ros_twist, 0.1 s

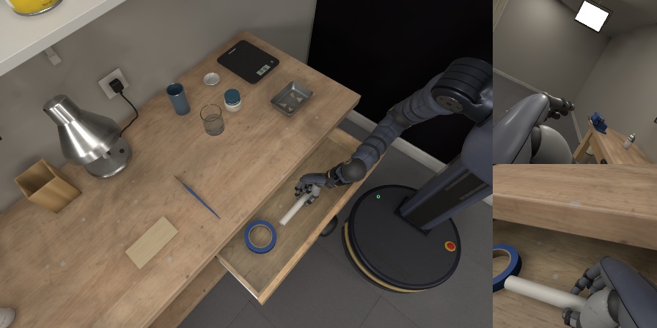R 389 -399 46, 55 11 -83, -2 -99 -14, 8, tips 15 31 124, 15 65 125, 7 45 62, -10 43 55, -22 42 51. L 572 91 473, 42 -88 -24, -89 -35 -29, 96, tips 15 12 123, 21 -106 124, 4 -106 125, -13 -107 122, -28 -104 102. Camera 759 -241 1029, -31 -37 -88, -68 73 -7

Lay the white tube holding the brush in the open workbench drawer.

right_twist: {linear: {x: -0.006, y: -0.002, z: -0.045}, angular: {x: 0.00, y: 0.00, z: 0.00}}
right_gripper: {position: 0.000}
right_thumb: {thumb_x: 0.000, thumb_y: 0.000, thumb_z: 0.000}
right_index: {index_x: 0.000, index_y: 0.000, index_z: 0.000}
right_middle: {middle_x: 0.000, middle_y: 0.000, middle_z: 0.000}
right_ring: {ring_x: 0.000, ring_y: 0.000, ring_z: 0.000}
right_little: {little_x: 0.000, little_y: 0.000, little_z: 0.000}
left_twist: {linear: {x: 0.000, y: 0.000, z: 0.000}, angular: {x: 0.00, y: 0.00, z: 0.00}}
left_gripper: {position: 0.096}
left_thumb: {thumb_x: 0.000, thumb_y: 0.000, thumb_z: 0.000}
left_index: {index_x: 0.000, index_y: 0.000, index_z: 0.000}
left_middle: {middle_x: 0.000, middle_y: 0.000, middle_z: 0.000}
left_ring: {ring_x: 0.000, ring_y: 0.000, ring_z: 0.000}
left_little: {little_x: 0.000, little_y: 0.000, little_z: 0.000}
